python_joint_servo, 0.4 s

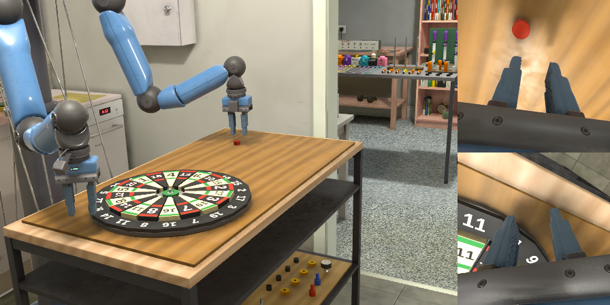R joints 24 17 98 0 -114 -149, 487 -392 73, 1 0 -100, -81 -58 0, 40. L joints 23 12 103 0 -114 -101, 468 380 69, 3 0 -100, 98 20 3, 32. Torso joints 750. Base. Camera 1438 -1265 569, -50 81 -29, 86 51 -5
right.servo_j([0.410, 0.289, 1.715, 0.001, -1.996, -2.599])
right.gripper.move(0.040)
left.servo_j([0.405, 0.215, 1.805, 0.008, -1.995, -1.771])
left.gripper.move(0.032)
torso.move(0.750)
base.move(0.000, 0.000, 0.000)

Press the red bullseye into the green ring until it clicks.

left.servo_j([0.490, 0.186, 1.796, -0.003, -1.982, -1.738])
